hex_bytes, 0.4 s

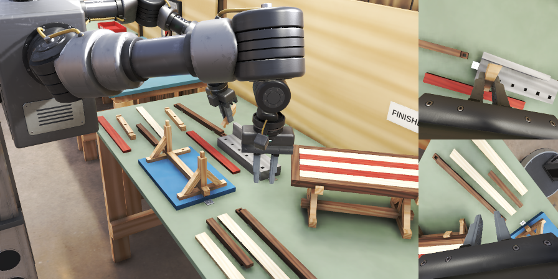R 130 505 796, 0 100 0, -100 0 6, 24. L 72 595 1325, 28 95 16, 59 -3 -81, 15. Base. Camera 714, 0 46 89, 100 -1 0

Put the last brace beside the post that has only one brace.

800800800800800800C8C74D7D377F831733485FFF800800800
